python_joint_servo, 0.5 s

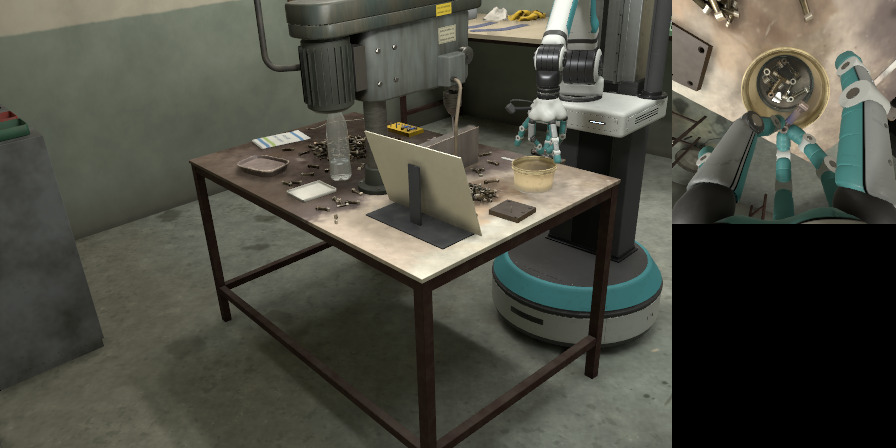R joints -20 11 119 0 50 -139, 476 155 120, 0 0 -100, -94 34 0, 6, tips 0 -12 146, 89 -29 145, 7 9 146, -7 8 146, -100 -32 140. Torso joints 514. Base. Camera 1956 1125 728, -54 -73 -42, -77 63 -9
arm.servo_j([-0.357, 0.194, 2.070, -0.005, 0.877, -2.432])
arm.gripper.move(0.006)
arm.move_thumb(0.000, -0.012, 0.146)
arm.move_index(0.089, -0.029, 0.145)
arm.move_middle(0.007, 0.009, 0.146)
arm.move_ring(-0.007, 0.008, 0.146)
arm.move_little(-0.100, -0.032, 0.140)
torso.move(0.514)
base.move(0.000, 0.000, 0.000)

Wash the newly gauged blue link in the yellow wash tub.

arm.gripper.move(0.000)
arm.move_thumb(-0.001, 0.000, 0.139)
arm.move_index(0.090, -0.029, 0.145)
arm.move_middle(0.002, 0.001, 0.141)
arm.move_ring(-0.001, 0.000, 0.140)
